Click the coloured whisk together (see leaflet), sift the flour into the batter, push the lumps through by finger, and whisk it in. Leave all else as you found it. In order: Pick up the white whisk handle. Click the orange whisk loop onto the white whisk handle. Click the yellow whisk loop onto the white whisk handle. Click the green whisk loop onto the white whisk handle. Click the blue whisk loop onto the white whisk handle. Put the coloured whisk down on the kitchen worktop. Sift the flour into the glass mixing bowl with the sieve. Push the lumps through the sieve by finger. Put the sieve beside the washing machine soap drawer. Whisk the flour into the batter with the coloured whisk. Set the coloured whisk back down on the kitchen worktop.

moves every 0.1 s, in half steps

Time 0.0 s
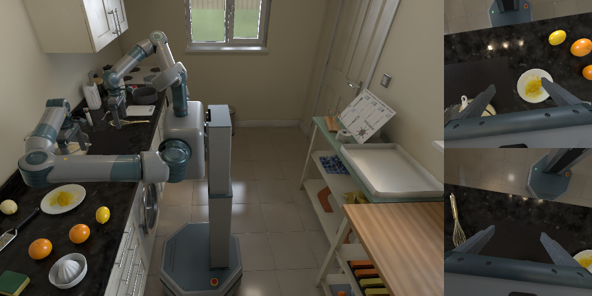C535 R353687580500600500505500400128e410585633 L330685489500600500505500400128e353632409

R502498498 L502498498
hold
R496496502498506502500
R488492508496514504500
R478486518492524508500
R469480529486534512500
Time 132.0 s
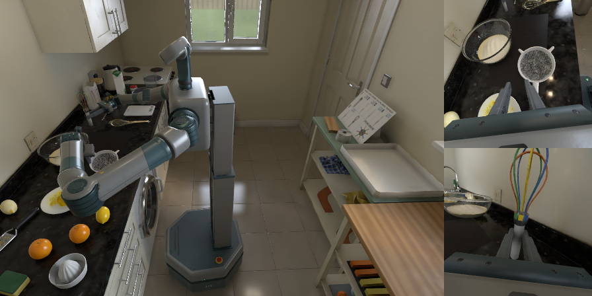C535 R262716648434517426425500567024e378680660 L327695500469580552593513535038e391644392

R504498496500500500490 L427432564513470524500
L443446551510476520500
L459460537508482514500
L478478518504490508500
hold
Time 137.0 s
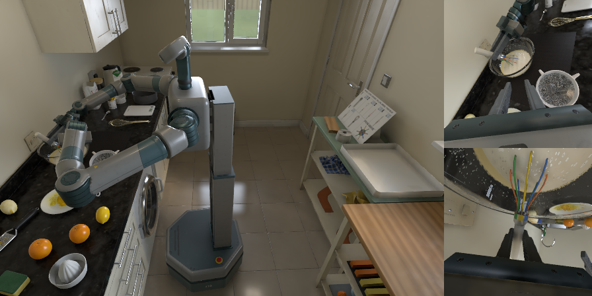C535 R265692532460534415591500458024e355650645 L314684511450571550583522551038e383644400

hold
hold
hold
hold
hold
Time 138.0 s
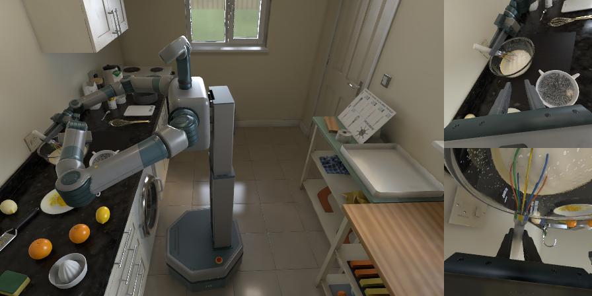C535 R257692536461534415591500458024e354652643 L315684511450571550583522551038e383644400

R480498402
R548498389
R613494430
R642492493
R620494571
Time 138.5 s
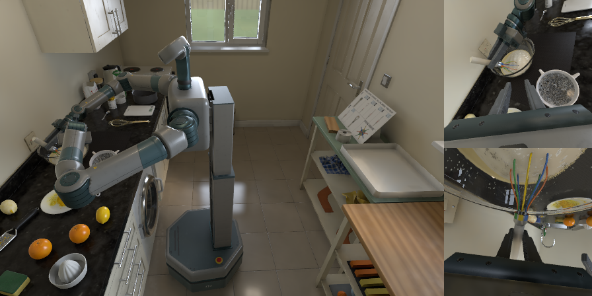C535 R272692522459534416590500456024e351646640 L315684511450570550583522551038e383644400

R573496618
R493498632
R428498612
R381500553e473552451
R368498485e436540395
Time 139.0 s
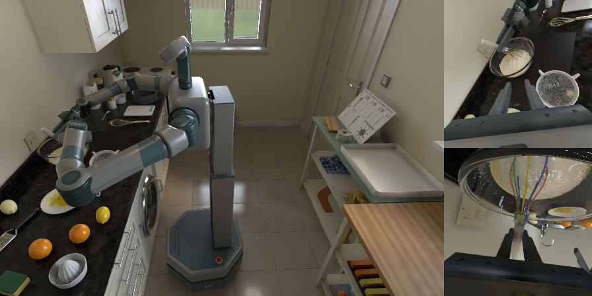C535 R263692544461534414591499459024e359651651 L314685511450571550583522551038e383644400

R402498412e427524376
R455496369
R531494367
R594492398
R633494467
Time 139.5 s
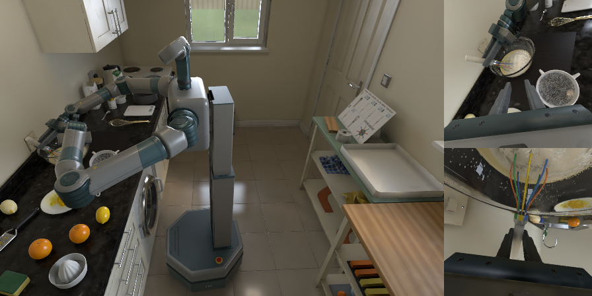C535 R259692521460535415590500457024e349650635 L314685511450571550583522551038e383644400

R637494537
R592496600
R533496631
R455498621
R398500586
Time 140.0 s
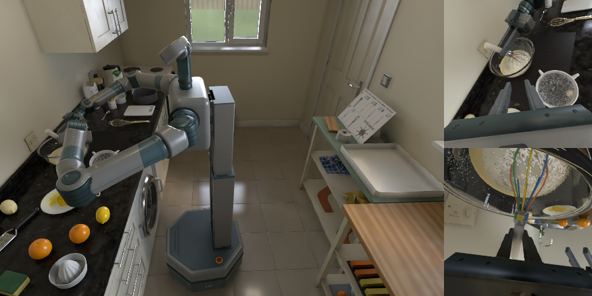C535 R272692542460535415591500458024e361647654 L315684511450571550583522551038e383644400

R370500513
R379498445
R432498385
R495494362
R570494384
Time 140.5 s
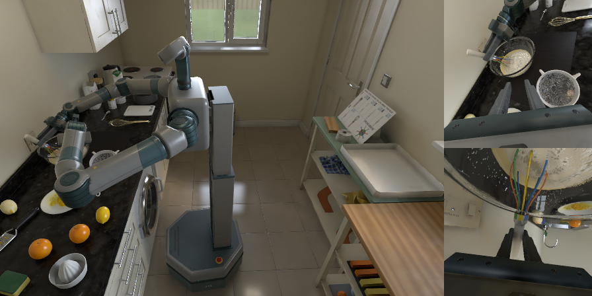C535 R255692525461535415591500458024e350652635 L314685511450571550583522551038e383644400

R621492431
R636494509
R620494573
R559496621
R493498632e558546571
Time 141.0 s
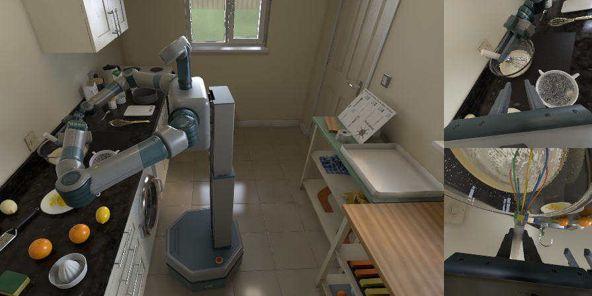C535 R276692534460534415590500457024e358644650 L315684511450571550583522551038e383644400

R420498602
R377500553
R373498471
R400498408
R467496367
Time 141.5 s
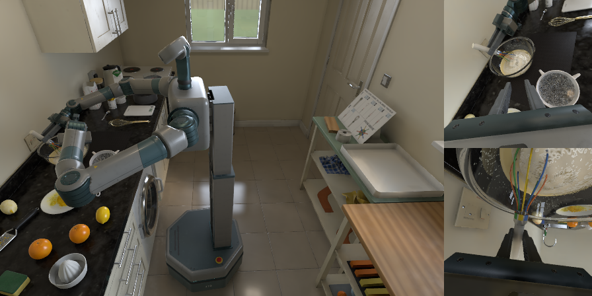C535 R253692535462534414591499459024e353654640 L314685511450571550583522551038e383644400

R535492365
R602492410
R637492469
R629496549
R592496604
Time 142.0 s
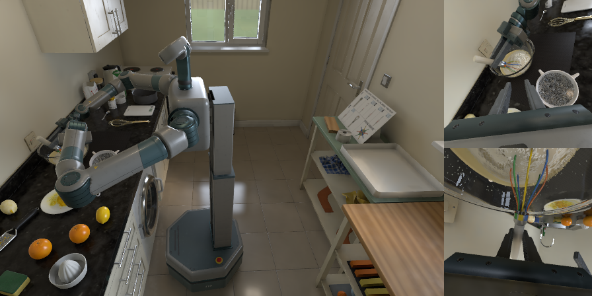C535 R272692523459534415590500456024e353645643 L315684511450570550583522551038e383644400

R519498632
R453498623
R394498572
R370498519
R402498486
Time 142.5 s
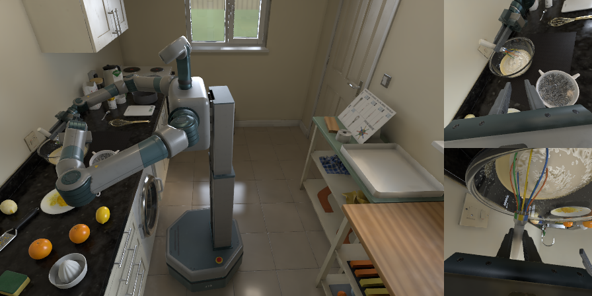C535 R262692544461534414591499459024e357652648 L314684511450571550583522551038e383644400

hold
hold
hold
hold
R487498432
